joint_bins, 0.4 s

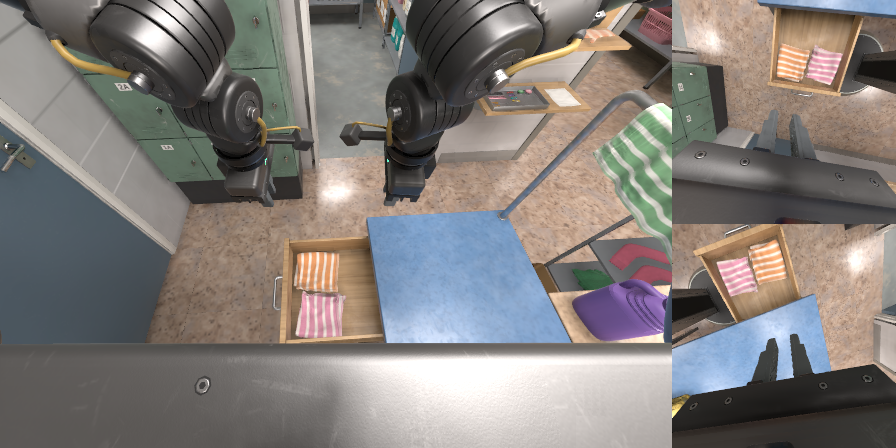R joints 120 15 -105 129 -70 10 116, 419 -103 1249, 16 1 -99, 99 -4 15, 18. L joints 121 19 -107 132 -68 9 110, 417 126 1249, 16 -1 -99, -99 4 -16, 18. Torso joints 944. Base. Head 0 58. Camera 119 -2 1625, 53 0 -85, 0 -100 0

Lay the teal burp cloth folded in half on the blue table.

139 129 121 129 136 132 127 42 133 124 130 125 126 134 129 41 128 128 128 128 128 128
